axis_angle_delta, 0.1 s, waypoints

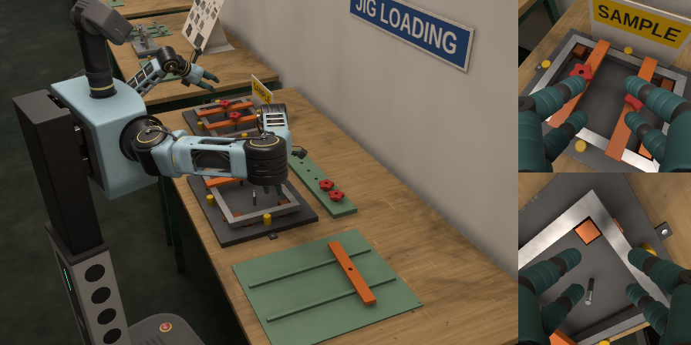R 412 -238 114, 1 1 -100, -77 -64 -1, 39, tips 19 -27 131, 19 27 131, -19 28 131, -19 -27 131. L 555 329 207, 75 13 -64, 17 -99 0, 31, tips 19 24 131, 19 -24 131, -19 -24 131, -19 27 131. Base. Camera -355 -1257 966, 48 69 -54, 80 -59 -4

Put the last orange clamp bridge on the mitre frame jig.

right position: -0.1 -5.2 -0.2; rotation: -0.07 0.03 -1.00 9.7; thumb: 0.0 0.0 0.0; index: 0.0 0.0 0.0; middle: 0.0 0.0 0.0; ring: 0.0 0.0 0.0
left position: 0.0 0.0 0.0; rotation: 0.74 0.32 0.60 0.1; gripper: 3.1; index: 0.0 -0.1 0.0; ring: 0.0 0.0 0.1
base: 0.1 0.0 -0.1
